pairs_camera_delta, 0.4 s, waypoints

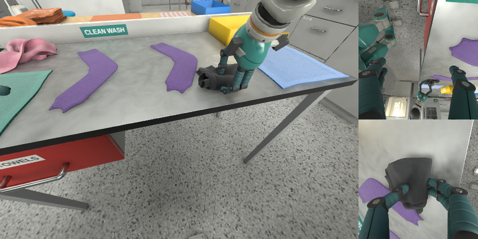R 132 -118 362, -9 28 96, 23 94 -25, 37, tips 0 -28 146, 12 26 147, -12 27 146. L -297 2 169, 56 41 72, -26 -74 62, 126, tips 0 75 145, 12 -74 147, -12 -74 147. Base. Head -15 50. Camera 1033, 0 -64 -77

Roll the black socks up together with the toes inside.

R: position x=+0 y=+3 z=+1 grip=-16 thumb thumb_x=+0 thumb_y=+9 thumb_z=+0 index index_x=+0 index_y=-10 index_z=+0 middle middle_x=+0 middle_y=-8 middle_z=+0 | L: position x=+0 y=+0 z=+0 rotation rx=+0.1 ry=+0.1 rz=+0.1 | base forward=+0 left=+0 turn_left=+0.0 | head pan=+0.0 tilt=-0.1
